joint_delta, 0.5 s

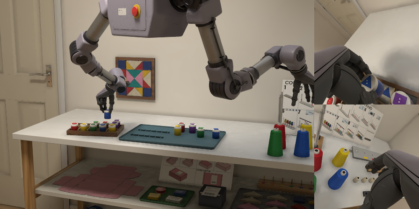R joints 18 -1 95 -1 -76 0, 576 -267 262, 0 0 -100, 100 0 0, 96, tips 15 -12 123, 26 105 124, 5 106 125, -16 106 122, -40 102 103. L joints -23 45 78 7 -62 107, 234 688 106, 0 0 -100, 9 -100 0, 30, tips 15 -24 124, 23 -70 126, 5 -69 125, -12 -42 56, -28 -40 51. Torso joints 738. Base. Camera -960 -1298 610, 60 78 -20, 79 -61 0

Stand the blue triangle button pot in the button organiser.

L576430370435571465486t500489497i500506499m500504499r500499500l500501501 B500500500
